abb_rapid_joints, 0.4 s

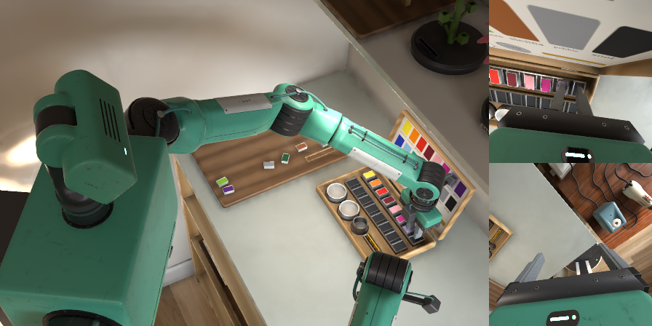R joints 62 9 -72 91 -118 102 -106, 538 48 238, 0 0 -100, 0 -100 0, 110. L joints 55 42 -74 58 71 -70 48, 662 433 38, -1 2 -100, 53 -85 -2, 22. Torso joints 844. Camera 401 -592 1509, -11 63 -77, 99 12 -4
T_ROB_R: MoveAbsJ [62.4,9.2,-71.9,91.1,-117.6,102.4,-105.5], vmax, fine, tool0;
T_ROB_R: g_MoveTo 110.0;
T_ROB_L: MoveAbsJ [54.8,41.9,-73.8,57.5,71.4,-70.1,47.6], vmax, fine, tool0;
T_ROB_L: g_MoveTo 22.2;
Set_torso [843.7];

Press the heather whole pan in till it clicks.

T_ROB_R: MoveAbsJ [62.5,9.5,-71.7,92.4,-117.5,103.0,-104.7], vmax, fine, tool0;
T_ROB_L: MoveAbsJ [55.4,48.2,-74.3,67.0,73.2,-70.9,50.7], vmax, fine, tool0;
T_ROB_L: g_MoveTo 21.8;
Set_torso [842.1];
